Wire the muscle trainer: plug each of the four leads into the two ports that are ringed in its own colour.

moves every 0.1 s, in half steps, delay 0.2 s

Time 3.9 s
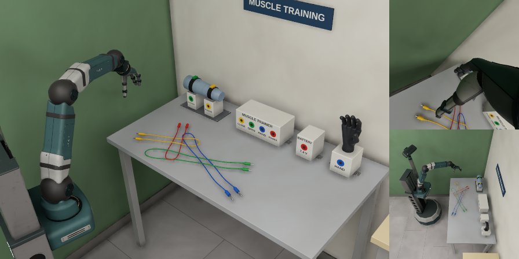C534 R412744701500600500535500594096t515488623i521606624m504606625e376685589

hold
R500498500
R500492500e500492500
R500484500e500484500
R500476500e500474500
R500470500e500468500
R500462500e500460500
R502454500e500456500
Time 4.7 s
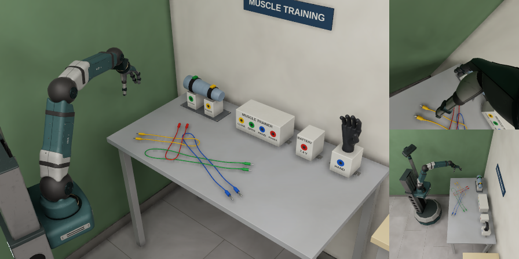C534 R412740701500600500535500594096t515488623i521606624m504606625e376680589

R502448500e500454500
R500446498e500454498
R500448498e500456498
R500454500e500458500
R500458500e500458500
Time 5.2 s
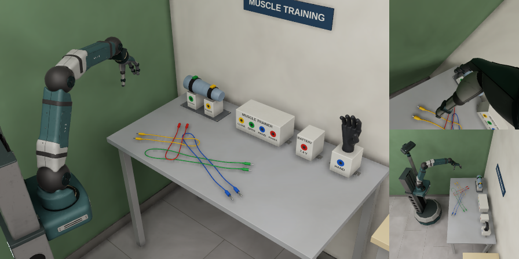C534 R412727701500600500535500594096t515488623i521606624m504606625e375668589

R500458500e500458500
R500458500e500458500
R500458500e500458500
R500460500e500458500
R500460498e500458500
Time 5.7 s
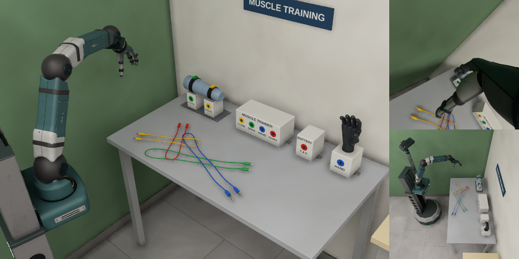C534 R412716701500600500535500594096t515488623i521606624m504606625e376657589

R500460498e500458500
R500456500e500458500
R500458500e500458500
R500460500e500458500
R500460500e500458500
